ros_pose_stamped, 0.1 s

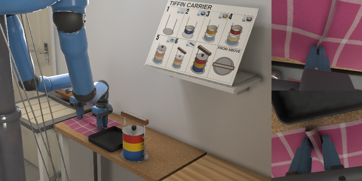R 452 41 13, 0 0 -100, -100 8 0, 23. L 466 239 13, 0 0 -100, -100 8 0, 3. Base. Camera -792 -1334 876, 69 64 -34, 68 -74 0
right_pose: {position: {x: 0.4525, y: 0.0411, z: 0.0131}, orientation: {x: -0.680, y: 0.733, z: -0.001, w: 0.001}}
right_gripper: {position: 0.0235}
left_pose: {position: {x: 0.4665, y: 0.2388, z: 0.0131}, orientation: {x: -0.678, y: 0.735, z: 0.001, w: 0.002}}
left_gripper: {position: 0.0029}
base: {forward: 0.0000, left: 0.0000, turn_left: 0.000}

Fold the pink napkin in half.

right_pose: {position: {x: 0.4532, y: 0.0405, z: 0.0079}, orientation: {x: -0.679, y: 0.734, z: 0.000, w: 0.000}}
right_gripper: {position: 0.0086}
left_pose: {position: {x: 0.4685, y: 0.2389, z: 0.0069}, orientation: {x: -0.678, y: 0.735, z: 0.000, w: 0.000}}
left_gripper: {position: 0.0051}
base: {forward: 0.0001, left: 0.0000, turn_left: -0.001}
